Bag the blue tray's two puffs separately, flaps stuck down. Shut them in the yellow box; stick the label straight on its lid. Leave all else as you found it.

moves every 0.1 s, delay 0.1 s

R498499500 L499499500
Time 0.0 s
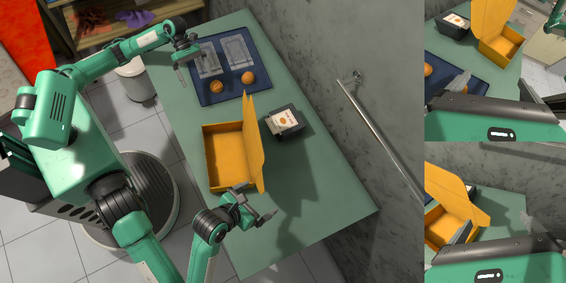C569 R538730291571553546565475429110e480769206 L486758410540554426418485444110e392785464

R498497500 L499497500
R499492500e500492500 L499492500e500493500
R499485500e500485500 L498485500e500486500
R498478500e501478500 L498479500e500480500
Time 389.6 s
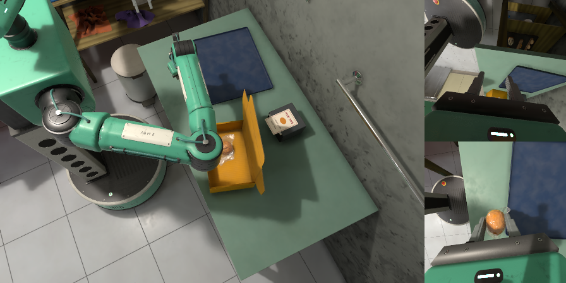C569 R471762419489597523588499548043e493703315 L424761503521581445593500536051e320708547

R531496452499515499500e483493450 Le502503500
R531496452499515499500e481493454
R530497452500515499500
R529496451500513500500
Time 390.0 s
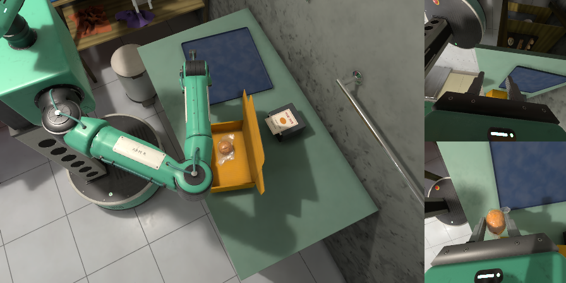C569 R484761399495597524596499527043e486700293 L424761503521581445593501536051e320709546

R526498450499510500500
R523500448499507500500
R520501448500504499500
R518501447
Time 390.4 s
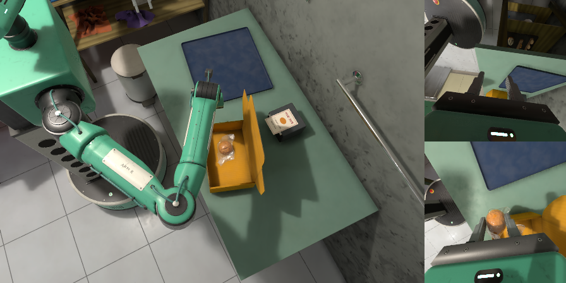C569 R497760375499597525599499511043e471700271 L424761503521581445593500536051e320709547

R517502446e470496469
R517503446
R517503447
R517503446
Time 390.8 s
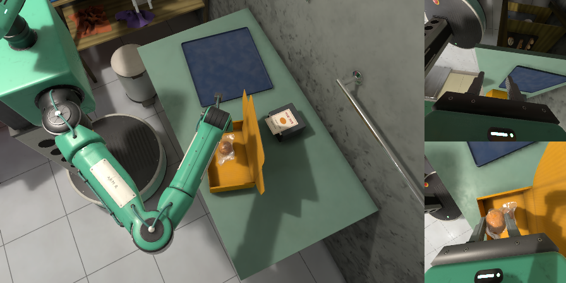C569 R504761356499597525599498510043e461699260 L424761502521581445593500536051e320709546

R517503447
R517506453
R516510462
R513514478499500500500
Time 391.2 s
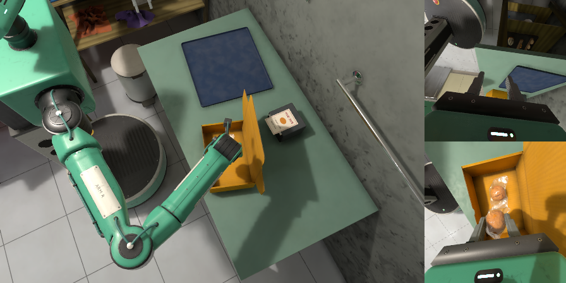C569 R511763334499597525599498510043e450699252 L424761502521581446593500536051e320709547

R510516492
R505510500
R501503501
hold
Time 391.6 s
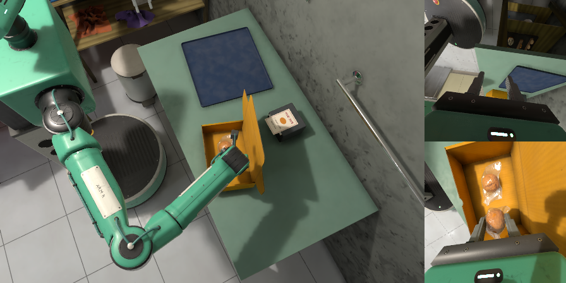C569 R516769329499597524599498510043e450700252 L424761503521581446593501536051e320709547

hold
R499499500
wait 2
R499499501
hold
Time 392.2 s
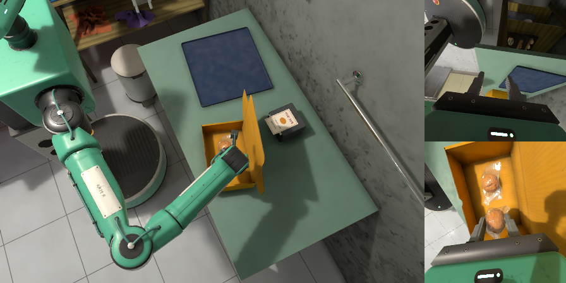C569 R516769329499597524599498510043e450700252 L424761502521581446593500536051e320709547

hold
hold
R500507499
R500515497
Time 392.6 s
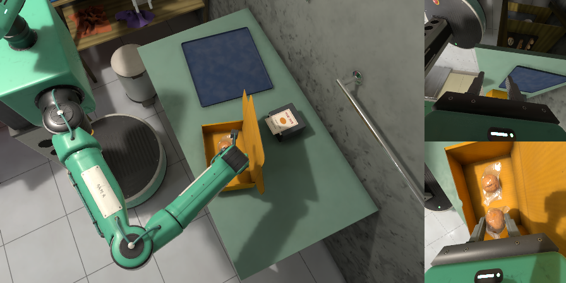C569 R516770329499597524599498510043e450700252 L424761502521581446593500536051e320709547

R500521497
R500524497
R499525498
R499523499
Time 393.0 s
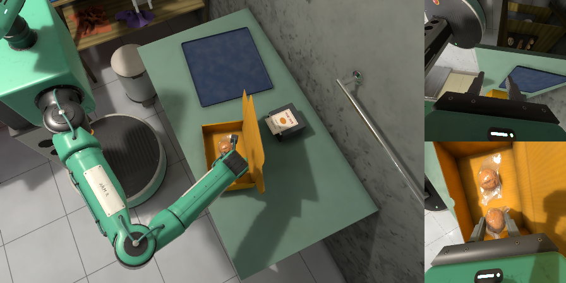C569 R516781328499597524599498510043e452701253 L424761502521581446593500536051e320709547

R499522500
R499522500e508501505
R499519500
R500513500
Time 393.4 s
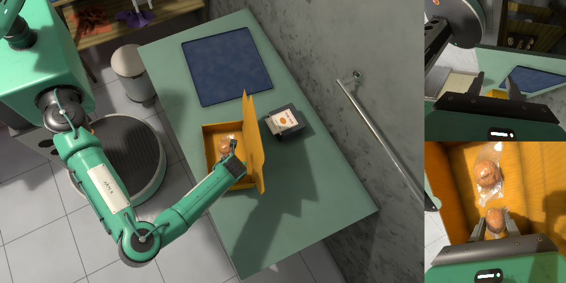C569 R517790328499597524599498510043e454702255 L424761502521581446593500536051e320709547

R499508499
hold
hold
hold
R499499500500500500531
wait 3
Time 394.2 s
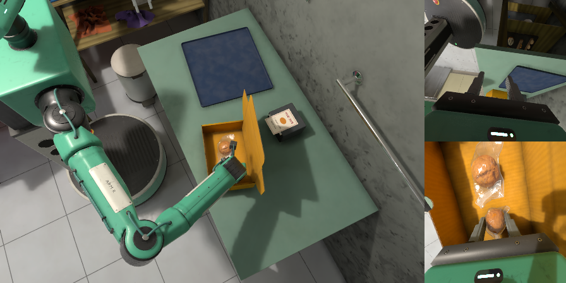C569 R517792328499597524599498510043e455703255 L424761502521581446593500536051e320709547

hold
hold
hold
hold
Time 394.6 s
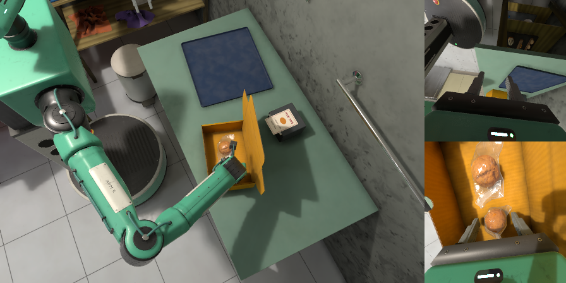C569 R517792328499597524599498510074e455703255 L424761502521581446593500536051e320709547

R499496500
R499491500
R499484500
R499479500
R498474500
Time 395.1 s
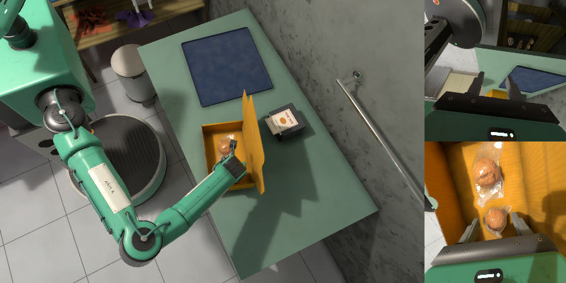C569 R516789328499597524599498510074e454702255 L424761502521581446593500536051e320709547

R497471499
R496468499
R495465500
R494467499
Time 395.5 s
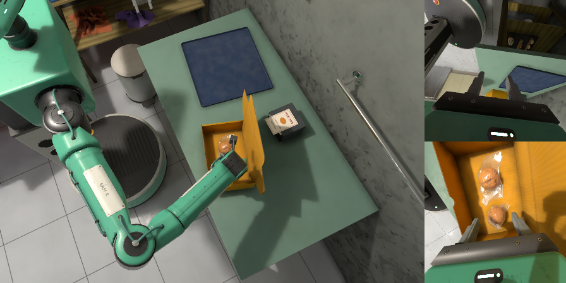C569 R516777328500597524599498510074e451700253 L424761502521581446593500536051e320709547

R495472499
R497481499
hold
hold
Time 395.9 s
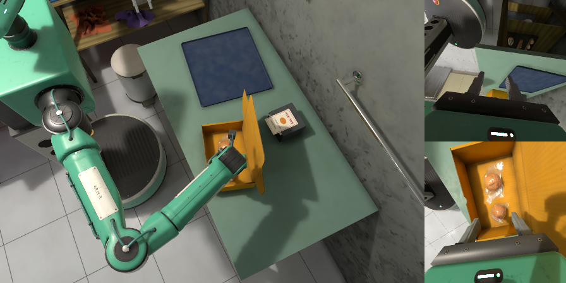C569 R514766327500597524599498510074e448699251 L424761502521581446593500536051e320709547

hold
B499497495
B496488482
B490475465
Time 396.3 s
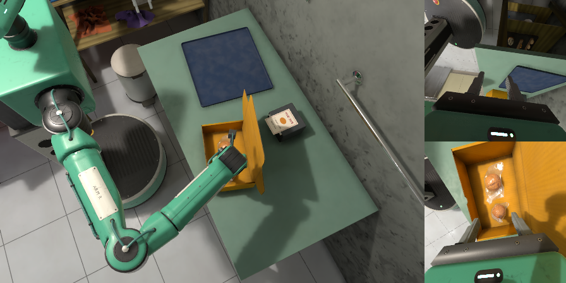C569 R513765326500597524600498509074e445699247 L425761501520581445594500535051e324709545

B485464449
B483458439
B482456436
R499498502 B483459441
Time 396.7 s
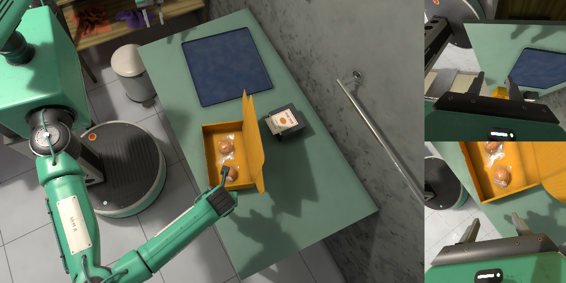C569 R505766291503597524600498496074e428699224 L440760476513581443597500523051e343709535

B486467451
B491478466
B496490484
hold
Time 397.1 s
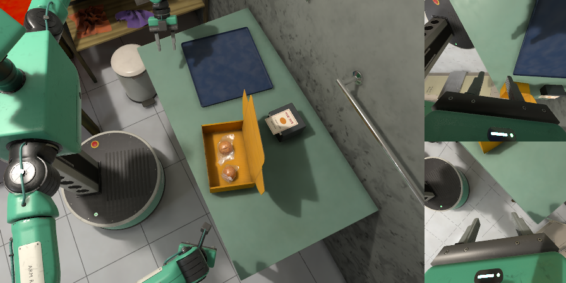C569 R489766254506597524598498482074e404699200 L452760447505582442600500508051e365709519

hold
hold
hold
hold
